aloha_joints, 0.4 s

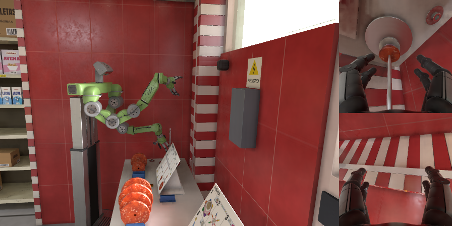R joints -19 55 50 44 72 -98 9, 647 179 773, 44 86 -26, 12 23 97, 126, tips 18 -74 147, 18 74 147, -18 74 147, -18 -74 147. L joints 7 -29 74 54 11 -98 -22, 510 331 161, 25 35 -90, -71 70 8, 92, tips 18 54 147, 18 -54 147, -18 -54 147, -18 54 147. Torso joints 771. Base. Camera 919 -1637 864, -18 97 -17, 98 19 1
[0.120, -0.515, 1.299, 0.941, 0.189, -1.709, -0.390, 0.73, 0.018, 0.054, 0.147, 0.018, -0.054, 0.147, -0.018, -0.054, 0.147, -0.018, 0.054, 0.147, -0.340, 0.952, 0.871, 0.775, 1.253, -1.711, 0.159, 1.00, 0.018, -0.074, 0.147, 0.018, 0.074, 0.147, -0.018, 0.074, 0.147, -0.018, -0.074, 0.147, 0.771, 0.000, 0.000, 0.000]

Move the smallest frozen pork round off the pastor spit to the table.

[-0.034, -0.472, 1.201, 0.930, -0.110, -1.609, -0.011, 0.73, 0.018, 0.054, 0.147, 0.018, -0.055, 0.147, -0.018, -0.054, 0.147, -0.018, 0.054, 0.147, -0.341, 0.953, 0.870, 0.775, 1.252, -1.710, 0.159, 1.00, 0.018, -0.074, 0.147, 0.018, 0.074, 0.147, -0.018, 0.074, 0.147, -0.018, -0.074, 0.147, 0.771, 0.000, 0.000, 0.000]
